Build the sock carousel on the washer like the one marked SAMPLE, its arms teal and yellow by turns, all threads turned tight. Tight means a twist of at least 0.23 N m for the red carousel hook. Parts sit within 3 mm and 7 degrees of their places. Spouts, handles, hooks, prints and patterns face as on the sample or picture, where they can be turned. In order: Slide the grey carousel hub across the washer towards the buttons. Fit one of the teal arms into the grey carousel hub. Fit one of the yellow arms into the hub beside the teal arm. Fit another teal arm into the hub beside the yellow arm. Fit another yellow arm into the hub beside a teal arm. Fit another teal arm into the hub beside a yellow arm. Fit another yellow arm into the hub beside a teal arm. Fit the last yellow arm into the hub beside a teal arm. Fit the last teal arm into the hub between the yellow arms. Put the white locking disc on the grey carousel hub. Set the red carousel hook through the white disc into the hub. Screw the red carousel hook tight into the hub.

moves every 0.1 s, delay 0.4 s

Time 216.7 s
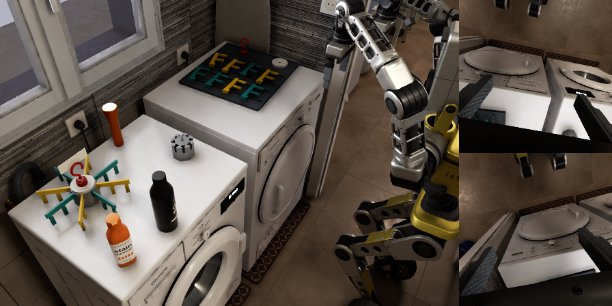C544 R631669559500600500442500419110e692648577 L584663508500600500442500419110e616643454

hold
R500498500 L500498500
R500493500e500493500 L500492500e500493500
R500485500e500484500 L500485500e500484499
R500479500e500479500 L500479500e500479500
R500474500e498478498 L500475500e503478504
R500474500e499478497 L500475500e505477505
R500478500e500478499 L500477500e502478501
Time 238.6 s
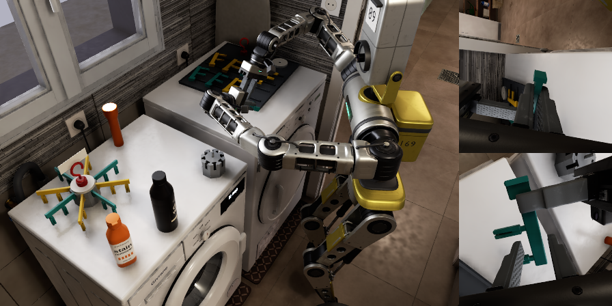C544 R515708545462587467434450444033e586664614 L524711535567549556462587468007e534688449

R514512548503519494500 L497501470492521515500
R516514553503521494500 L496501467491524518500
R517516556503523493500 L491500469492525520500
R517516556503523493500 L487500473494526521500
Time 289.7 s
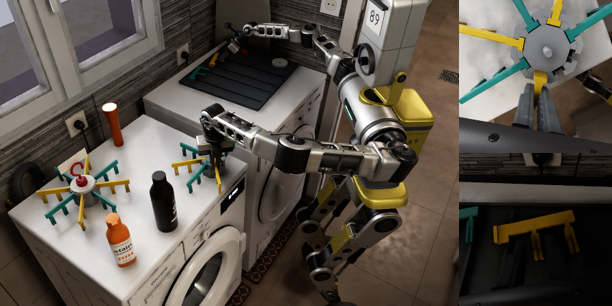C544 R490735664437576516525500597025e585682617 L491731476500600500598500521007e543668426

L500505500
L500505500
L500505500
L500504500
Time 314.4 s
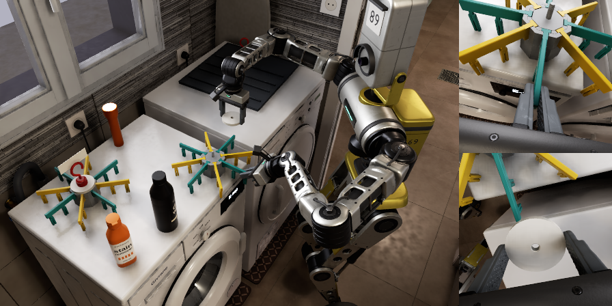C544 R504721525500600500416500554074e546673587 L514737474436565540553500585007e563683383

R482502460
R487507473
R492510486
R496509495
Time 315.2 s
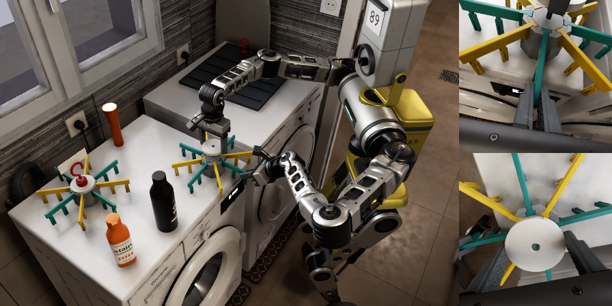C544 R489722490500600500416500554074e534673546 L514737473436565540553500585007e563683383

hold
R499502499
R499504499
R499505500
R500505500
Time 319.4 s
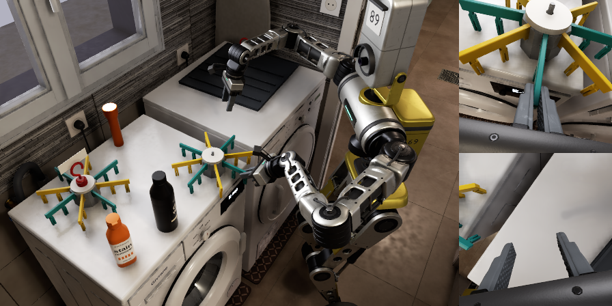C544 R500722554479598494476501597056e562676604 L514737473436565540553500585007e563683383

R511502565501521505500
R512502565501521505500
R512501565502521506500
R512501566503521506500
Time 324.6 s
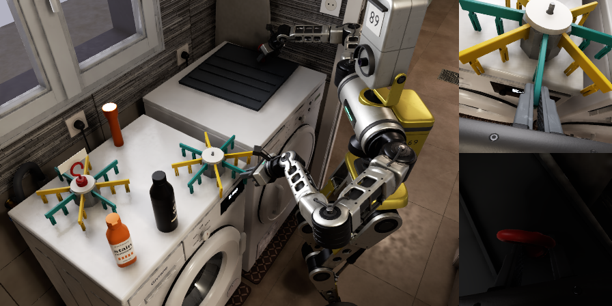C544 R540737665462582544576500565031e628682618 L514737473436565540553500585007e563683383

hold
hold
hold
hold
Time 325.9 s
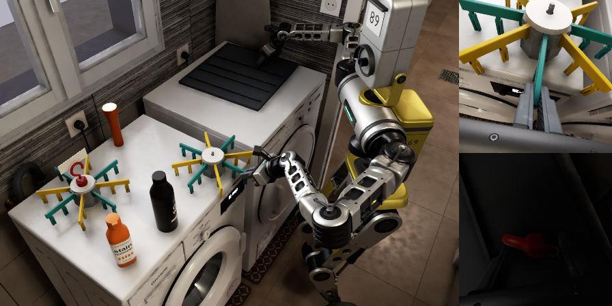C544 R542738664466588533564496576060e627681619 L514737473436565540553500585007e563683383

R499505500493481486486
R501505500496487490500
R501503500498492494500
hold
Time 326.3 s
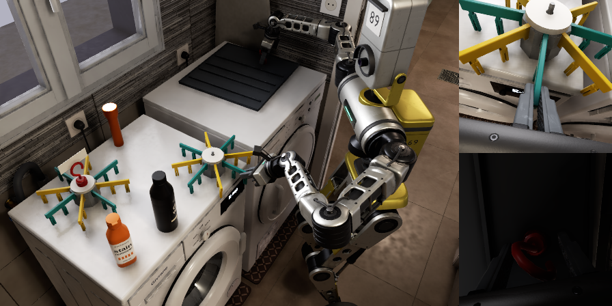C544 R542736664485598510530495595060e612682621 L514737473436565540553500585007e563683383

hold
R500500500500500500500
hold
R500500500500500500460
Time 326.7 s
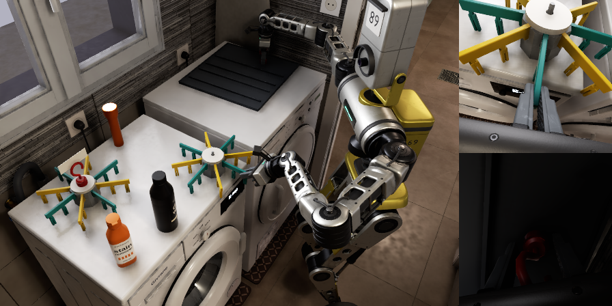C544 R542738663499600500510500600046e600683621 L514737474436565540553500585007e563683383

R500500500500500500460
R500500500500500500463
hold
R500499499
R500492499
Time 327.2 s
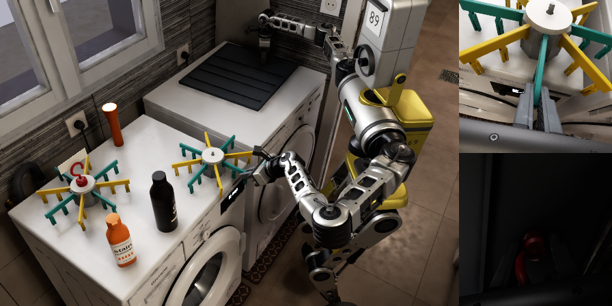C544 R542738664500600500508500600032e600683621 L514737473436565540553500585007e563683383

R500483499
R498475494500496500500
R496472487500491500500
R492478474500483500500
R488487462500476500500
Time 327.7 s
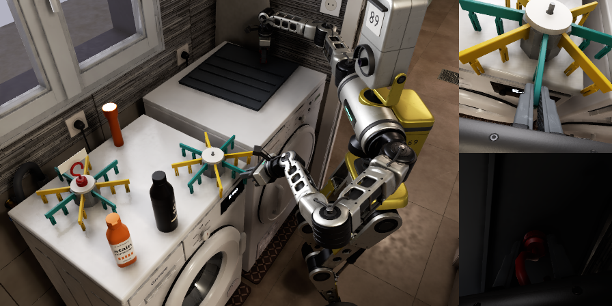C544 R542736663500600500508500600032e600683621 L514737474436565540553500585007e563683383

R484493451500469500500
R482496444499464500500
R481497440499462499500
R481497439500461499500
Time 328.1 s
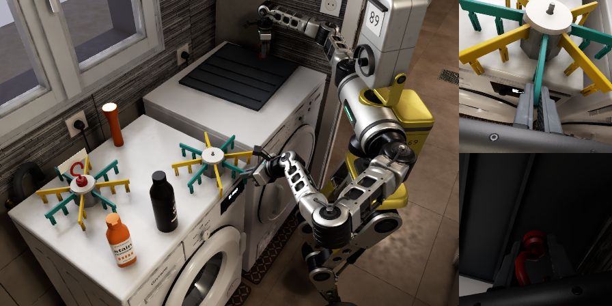C544 R539726655500600500490500599032e602682621 L514737474436565540553500585007e563683383

R481497439500461500500
R481497440499461500500
R481498439499461500500
R481497439499462500500e471499495 Le499500500
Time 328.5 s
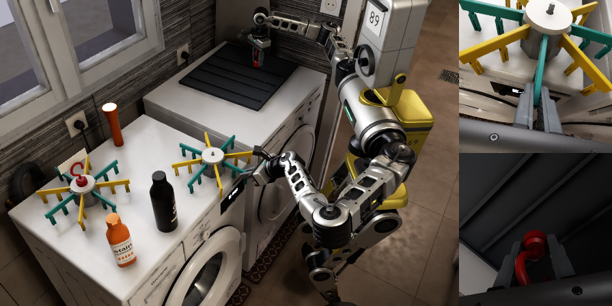C544 R532724631500600500441500580032e603682621 L514737474436565540553500585007e563683383

R481497440499462500500e467498492 Le499500500
R481497440500462500500e464498490 Le499500500
R481497440500461500500e461499486 Le499500500
R481496440500461500500e459498482
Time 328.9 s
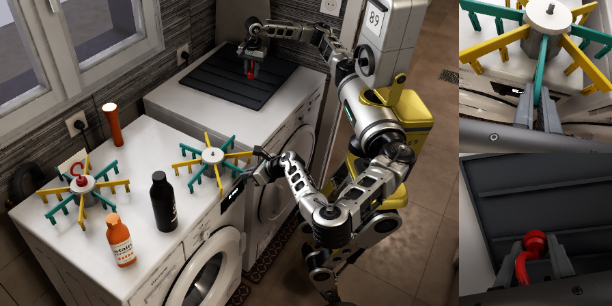C544 R524723605500600500406500534032e595683620 L514737474436565540553500585007e563683383

R481497440499462500500
R481497440499462500500
R481497440500462500500
R481497440500461500500
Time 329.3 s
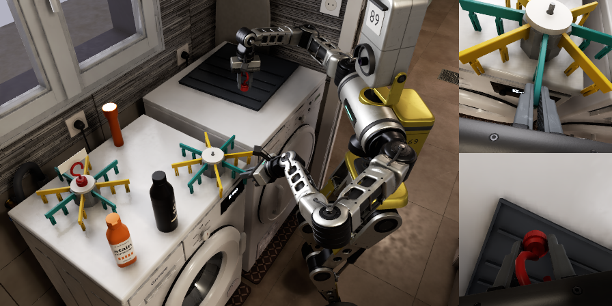C544 R517722582500600501401500485032e579682615 L514737473435565540553500585007e563683383

R481497439499461500500
R481497440499462501500
R481497440500462501500
R481497440500461501500
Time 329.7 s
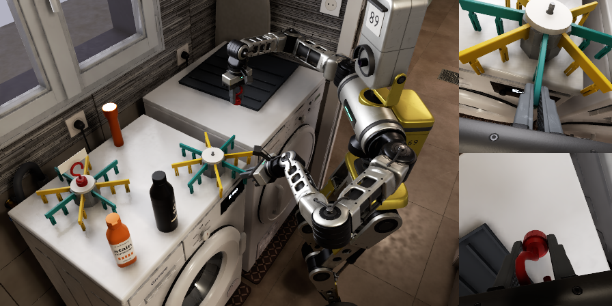C544 R508720553501600501431501428032e561681604 L514737474436565540553500585007e563684383

R481497439500461500500
R481497440499461500500
R482497442499463501500
R483497446500465501500
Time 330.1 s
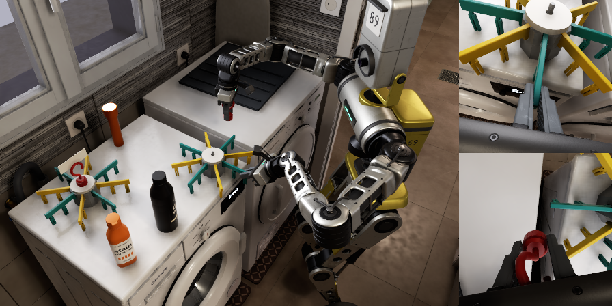C544 R500719527500600500481500402032e545680586 L514737474436565540553500585007e563684383

R486500456500471501500
R489504468500479501500
R493508482500488501500
R497509491499494500500
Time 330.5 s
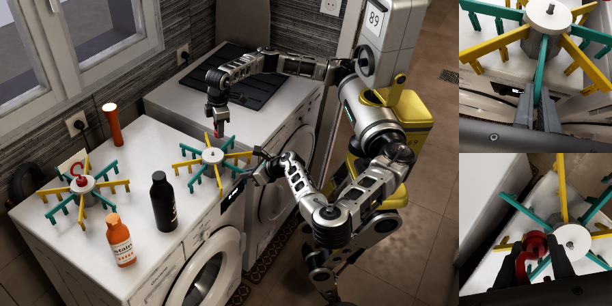C544 R493718502501600500536500407032e535678562 L514737474436565540553500585007e563684383

R499507497
R499503500500499500500
hold
hold
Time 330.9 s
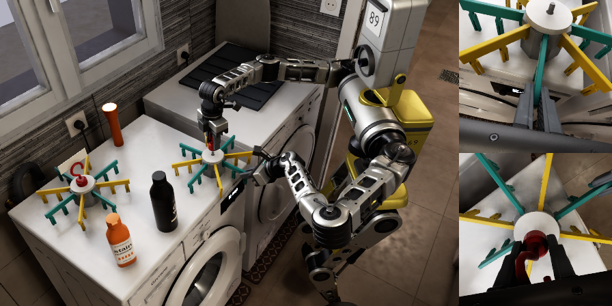C544 R489720490500600500560500420032e534677545 L514737473436565540553500585007e563684383

hold
R500501501
R500503501
R500505501
R500505500
R500505500
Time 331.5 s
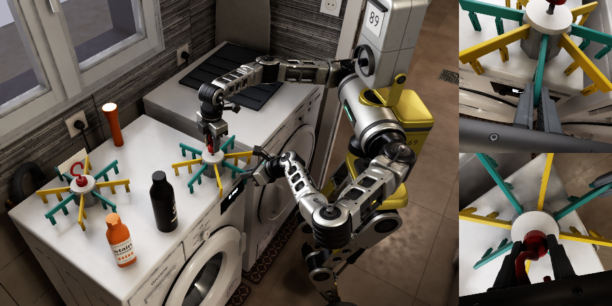C544 R489721489500600500562500421032e534678544 L514737473436565540553500585007e563684383

R500505500
R500505501
R500504500
hold
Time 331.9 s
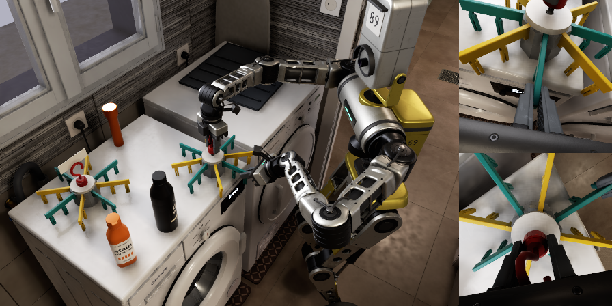C544 R489723489500600500561500421032e534679545 L514737473436565540553500585007e563684383

R500501500
hold
hold
R500500500500511500500
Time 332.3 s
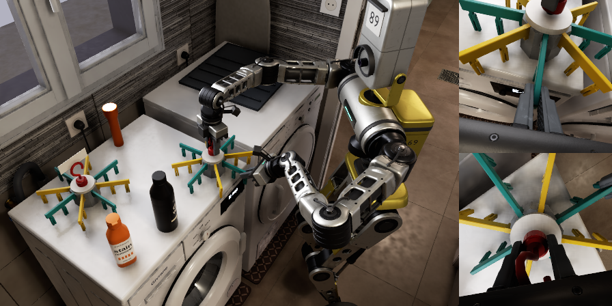C544 R489724490500600500561500421032e534680545 L514737473436565540553500585007e563684383

R500501500500530500500
R500502499500544500500
R499503499500548501500
R499503499500547501500
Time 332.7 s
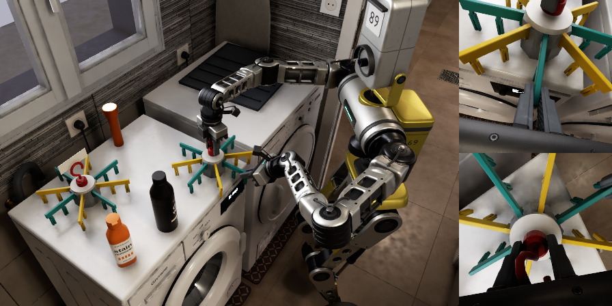C544 R489725490500600500561500421032e534680545 L514737473436565540553500585007e563683383

R499503499500537501500
R499502499500524501500
R499502499500517501500
R499502500500516500500
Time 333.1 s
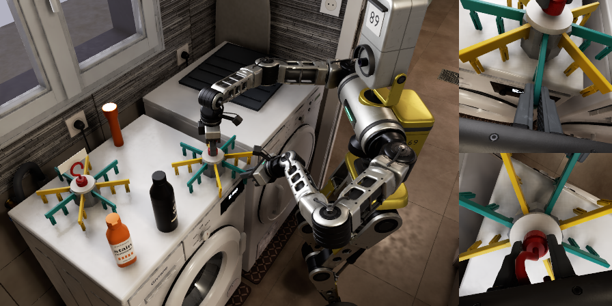C544 R489725490501600500502500400032e534680545 L514737474436565540553500585007e563683383

R499502500500516500500
R499502500500516501500
R499502500500517501500
R499502500500528500500
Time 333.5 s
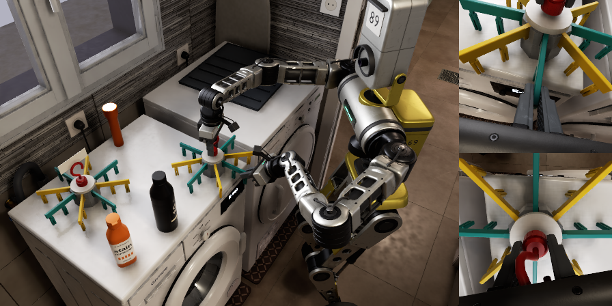C544 R489725489500600500466500406032e534680545 L514737474436565540553500585007e563684383

R499502500500540500500
R499502500500547500500
R499503500500549500500
R499502500501549500500
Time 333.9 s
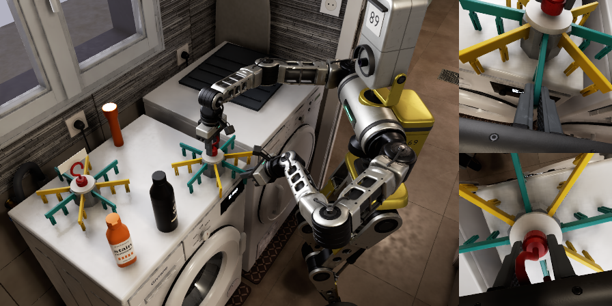C544 R489725489500600500443500418032e534680545 L514737474436565540553500585007e563683383

R499502500500549500500
R499502501500549500500
R499503501500549500500
R499502501500549500500
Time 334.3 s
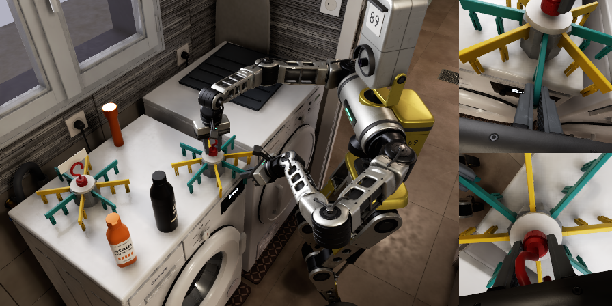C544 R488725489500600500404500473032e534681545 L514737474436565540553500585007e563683383

R499502501500549500500
R499502501500548499500
R499502501500548499500
R499502502500549500500
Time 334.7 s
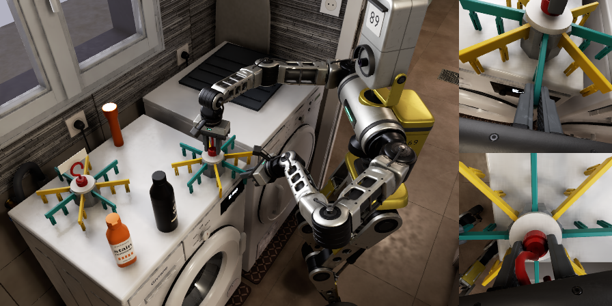C544 R488725489500600500410500543032e534681545 L514737474436565540553500585007e563683383

R500502502500549500500
R500502502500549499500
R500502502500549499500
R500503501500549500500
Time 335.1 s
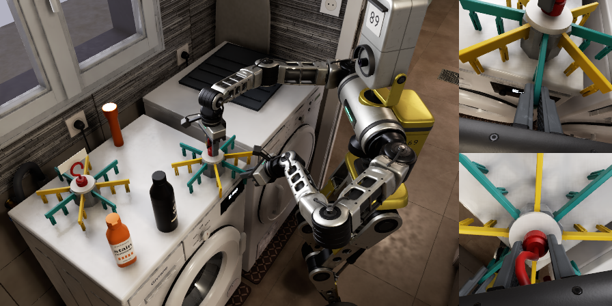C544 R488725489500600500451500587032e534681545 L514737474436565540553500585007e563683383

R500502501500549500500
R500502501499549499500
R500502501499549500500
R501502501499549500500
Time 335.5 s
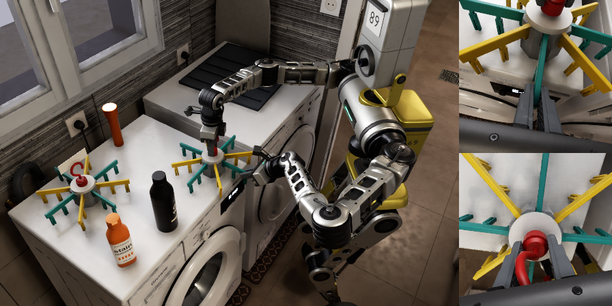C544 R488725490500600500530500595032e534681545 L514737474436565540553500585007e563683383

R500502501499549500500
R500503500500549499500
R500503500500549499500
R501502500500548500500
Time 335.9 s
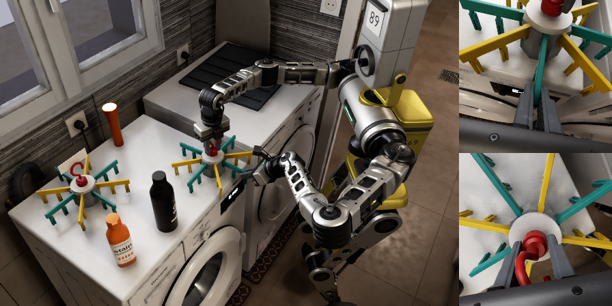C544 R489725490500600500585500552032e534682545 L514737474436565540553500585007e563684383

R501502500499536500500
R500502500499517500500
R500502500
hold
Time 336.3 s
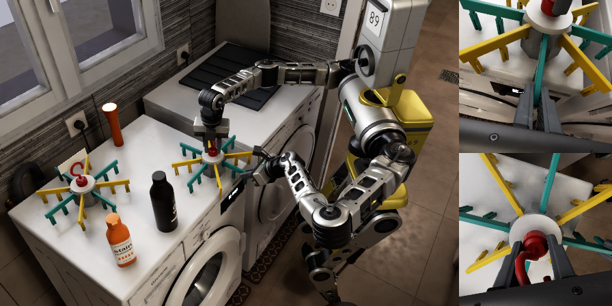C544 R489726490500600500599500483032e534682544 L514737473436565540553500585007e563684383

R500500500500500500500
hold
hold
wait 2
R500500500500500500527
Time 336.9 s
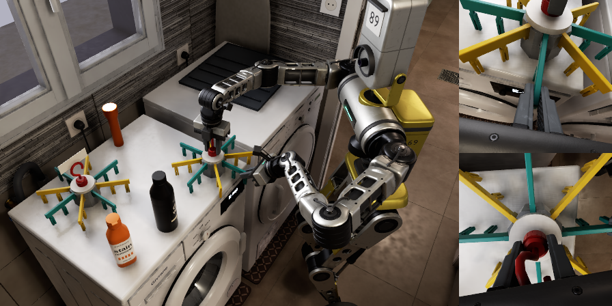C544 R489726490500600500591500460032e534682545 L514737474436565540553500585007e563684383

hold
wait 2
R500501500500496500500
R500502500499490501500
R500502500499477501500
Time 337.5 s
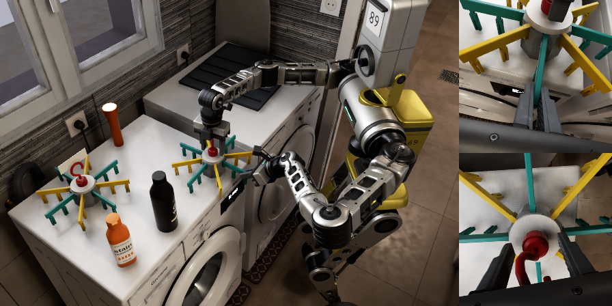C544 R489726490500600500591500460059e534682544 L514737473436565540553500585007e563683383

R499501500500461500500
R499500500501449500500
R500500500500444500500
R501500500500444500500
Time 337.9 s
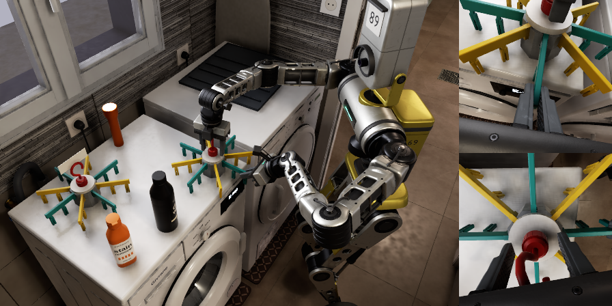C544 R489726490500600500594500466059e534682545 L514737473436565540553500585007e563683383

R500500500500444500500
R500500499500444501500
R500500500500444501500
R500500501500444500500
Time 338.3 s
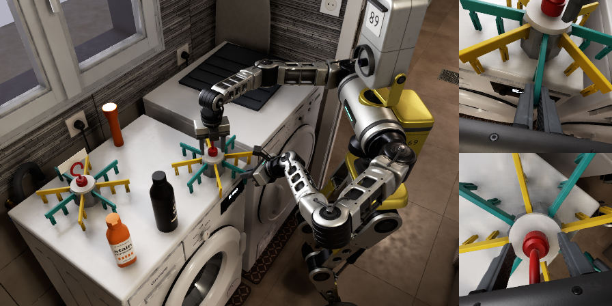C544 R488726490500600500597500523059e534682545 L514737473436565540553500585007e563683383

R500500500500444500500
R500500499500444500500
R500499500500443501500
R500500500500444501500
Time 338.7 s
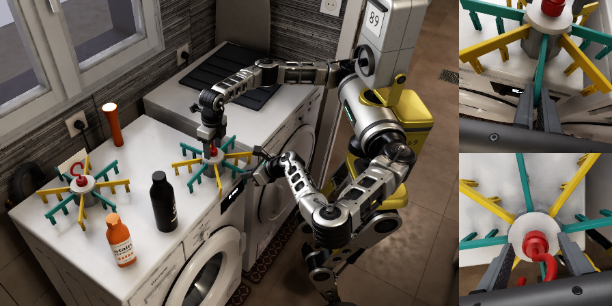C544 R489726490500600500540501592059e534681545 L514737473436565540553500585007e563683383

R500500500501444500500
R500500500501444500500
R500500500500444500500
R500500500500444500500
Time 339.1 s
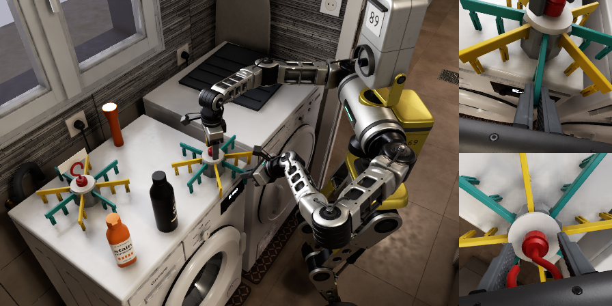C544 R489726490500600500459500591059e534681545 L514737473436565540553500585007e563683383

R500500500500444500500
R500500500500444500500
R500500500500444500500
R500500500500454500500
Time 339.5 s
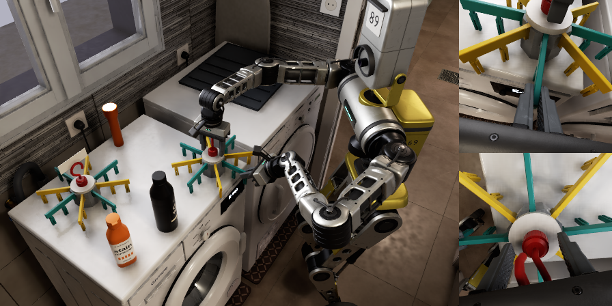C544 R489726490500600500405500532059e534680545 L514737473436565540553500585007e563683383

R500500500500475500500
hold
hold
R500500500500501500460
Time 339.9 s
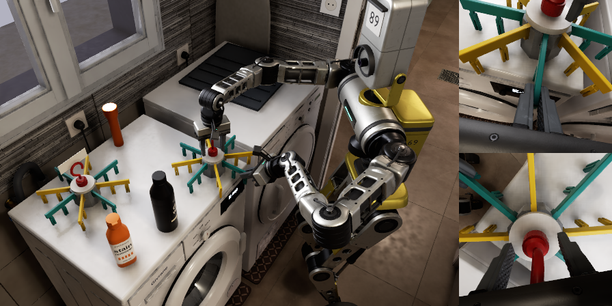C544 R489726490500600500412500452059e534680545 L514737473436565540553500585007e563683383

R500500500500501500460
R500501500500500500460
R500501500500500500490
R500501500500510500490
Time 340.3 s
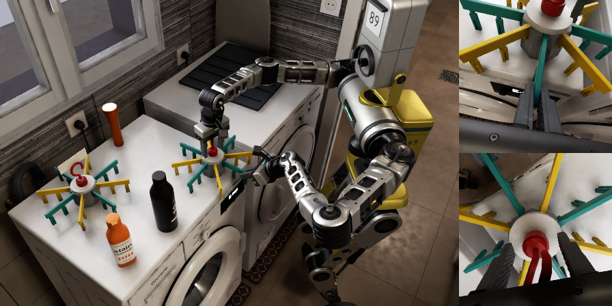C544 R489726490500600500425500434059e534680546 L514737473436565540553500585007e563683383

R500501500500530500490
R500501500500546500500
R500501500500552500500
R500501500500552500500
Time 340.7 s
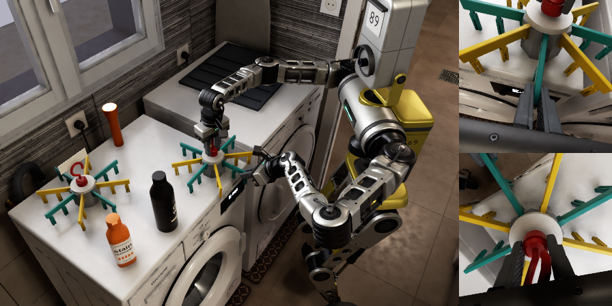C544 R489726490500600500425500434031e534680545 L514737473436565540553500585007e563683383

R500501500500552500500
R500501500499553500500
R500501500499553500500
R500501500500553500500
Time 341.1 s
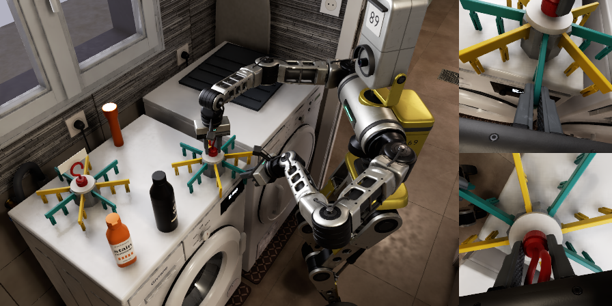C544 R489726490500600500401500486031e534680545 L514737473436565540553500585007e563683383

R500501500500553500500
R500501500499553500500
R500501500499553500500
R499501500499553500500e499505499
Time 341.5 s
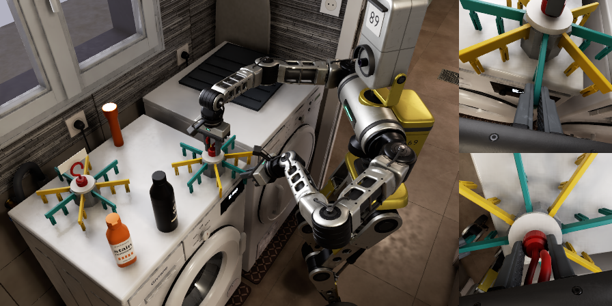C544 R489726490500600500419500559031e534680545 L514737474436565540553500585007e563683383

R499501500499552500500
R499501500499552500500
R500501500499553500500
R500501500499553500500
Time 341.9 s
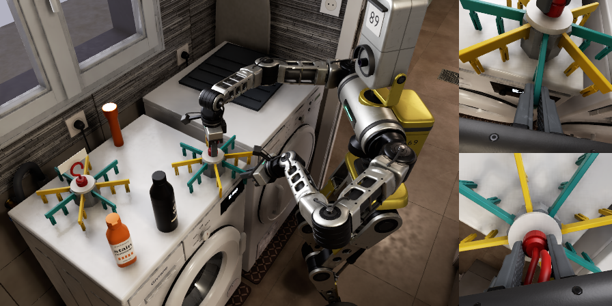C544 R489726490500600500484500599031e534680545 L514737474436565540553500585007e563683383

R499501500499553500500
R499501500500553500500
R500501500500553500500
R500501500499553501500
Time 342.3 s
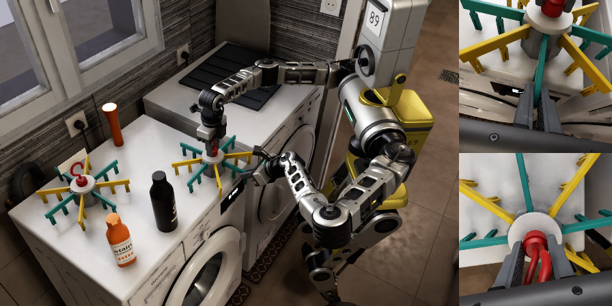C544 R489726490500600500549500587031e534682545 L514737474436565540553500585007e563683383

R500501500500553501500
R499501500500543500500
R499501500500522500500
hold
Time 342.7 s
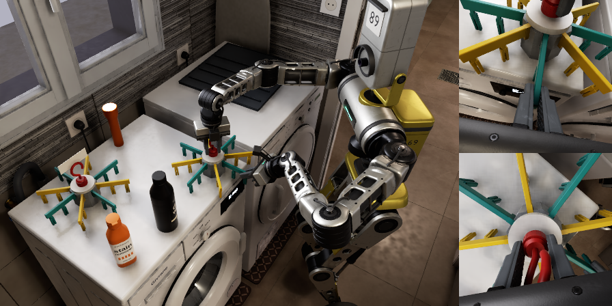C544 R489726490500600500598500517031e534682545 L514737473436565540553500585007e563683383

R500501500500501501500
hold
hold
R500501500500500500528
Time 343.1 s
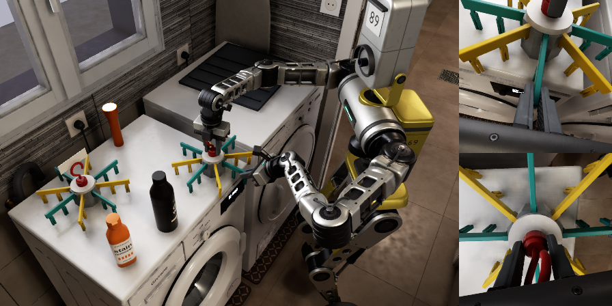C544 R489726490500600500592500461031e534682545 L514737474436565540553500585007e563683383

hold
hold
R499499500
R499499500500496501500
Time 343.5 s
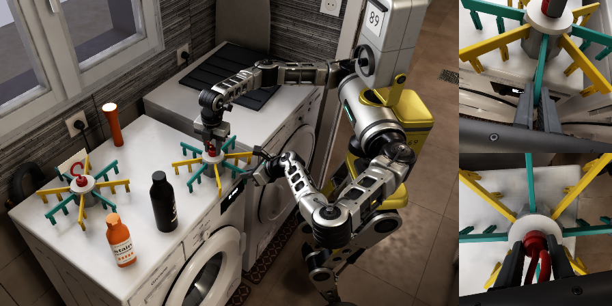C544 R489726490500600500591500459031e534682545 L514737474436565540553500585007e563683383

R500499500500489501500
R500500500500477500500
R500500500500461500500
R500500500500450500500
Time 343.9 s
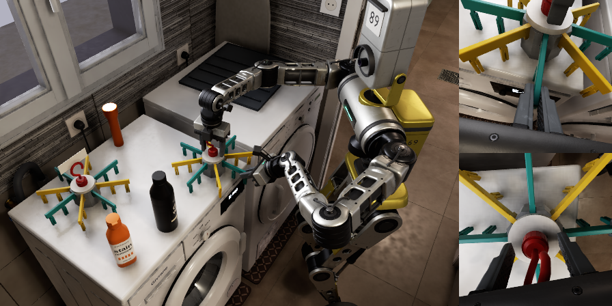C544 R489727490500600500591500459059e534683545 L514737474436565540553500585007e563683383

R500500500500446500500
R500500500500445500500
R500500500500444500500
R500500500500444501500
